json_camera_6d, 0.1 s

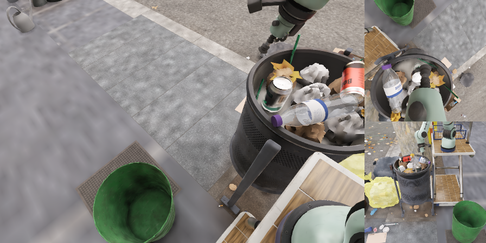R 202 -179 481, -23 42 88, -29 -89 35, 40. Camera 1368, -7 -55 -83
{"arm": {"position": [0.202, -0.179, 0.481], "rotation": [-0.928, 0.179, -0.328, -0.295, -0.890, 0.349], "gripper": 0.040}}

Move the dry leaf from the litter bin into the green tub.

{"arm": {"position": [0.217, -0.188, 0.485], "rotation": [-0.943, 0.061, -0.326, -0.181, -0.918, 0.354], "gripper": 0.040}}
